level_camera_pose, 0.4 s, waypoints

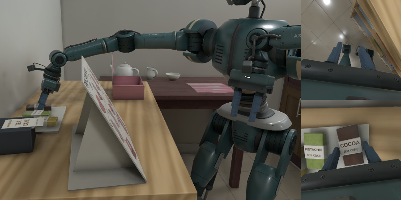R -446 370 1141, -36 93 -13, -34 0 94, 60. L 270 258 760, -14 98 -13, -70 0 72, 44. Base. Camera 405, 1 28 96, 100 -3 0
R389593535464593487466500594060 L567564440486598487430500572044 B500500500

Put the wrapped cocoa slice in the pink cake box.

R388593535464593487466500594054
